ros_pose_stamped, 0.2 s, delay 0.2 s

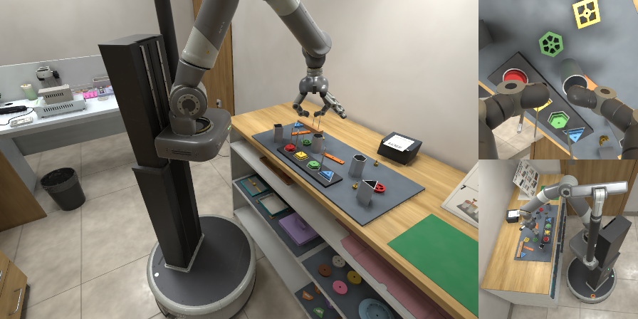R 481 287 162, 8 1 -100, 100 3 8, 17, tips 0 -21 158, 30 125 157, 0 19 160, -30 124 157. Base. Camera 406 -703 605, -20 79 -58, 97 23 -2
pose: {position: {x: 0.4815, y: 0.2873, z: 0.1620}, orientation: {x: 0.694, y: 0.719, z: 0.032, w: 0.027}}
gripper: {position: 0.0168}
thumb: {thumb_x: 0.0000, thumb_y: -0.0210, thumb_z: 0.1576}
index: {index_x: 0.0303, index_y: 0.1245, index_z: 0.1571}
middle: {middle_x: 0.0000, middle_y: 0.0191, middle_z: 0.1598}
ring: {ring_x: -0.0303, ring_y: 0.1243, ring_z: 0.1574}
base: {forward: 0.0000, left: 0.0000, turn_left: 0.000}

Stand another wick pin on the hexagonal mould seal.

pose: {position: {x: 0.5024, y: 0.3970, z: 0.1599}, orientation: {x: 0.694, y: 0.719, z: 0.033, w: 0.031}}
gripper: {position: 0.0163}
index: {index_x: 0.0303, index_y: 0.1244, index_z: 0.1572}
middle: {middle_x: 0.0000, middle_y: 0.0185, middle_z: 0.1597}
ring: {ring_x: -0.0303, ring_y: 0.1240, ring_z: 0.1579}
base: {forward: 0.0000, left: 0.0000, turn_left: 0.001}
